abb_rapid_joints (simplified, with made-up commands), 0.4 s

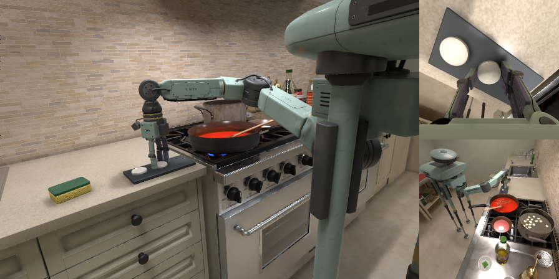R joints -7 111 -89 84 -69 93 35, 577 434 942, 0 0 -100, 83 -56 0, 47. Torso joints 608. Base. Camera -206 433 1224, 94 -22 -27, -25 -97 -6
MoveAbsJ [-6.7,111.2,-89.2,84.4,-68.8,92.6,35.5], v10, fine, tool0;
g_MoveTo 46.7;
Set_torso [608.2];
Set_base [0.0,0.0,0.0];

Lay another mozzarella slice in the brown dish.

MoveAbsJ [-6.7,111.9,-88.7,83.8,-68.3,93.4,35.1], v30, fine, tool0;
g_MoveTo 45.4;
Set_base [-0.2,0.1,0.0];
